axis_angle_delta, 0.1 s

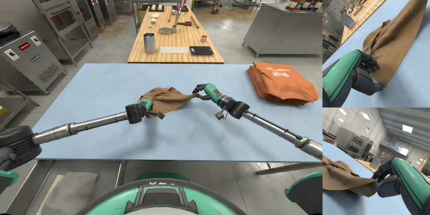R 546 -195 894, 53 50 -69, 61 34 72, 0, tips 16 44 122, 21 56 125, 4 55 124, -12 52 122, -28 54 110. L 470 68 819, 15 -3 -99, -98 15 -15, 34, tips 15 -23 125, 21 -71 125, 4 -71 126, -12 -72 122, -28 -74 110. Base. Head 0 48. Camera 113 0 1334, 61 0 -80, 0 -100 0

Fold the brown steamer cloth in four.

right position: 0.0 0.0 0.0; thumb: 0.1 0.9 -0.4; index: -0.1 -0.8 -0.3; middle: 0.0 -0.1 -0.1; ring: 0.0 0.0 0.0; little: 0.0 0.0 0.0
left position: 0.0 -0.1 -0.4; rotation: 0.16 0.66 -0.74 6.1; gripper: 3.8; thumb: 0.0 0.4 0.1; index: 0.0 -0.1 0.0; middle: 0.0 0.0 0.0; ring: 0.0 -0.1 0.0; little: 0.0 0.1 0.0
base: 0.0 0.0 0.0
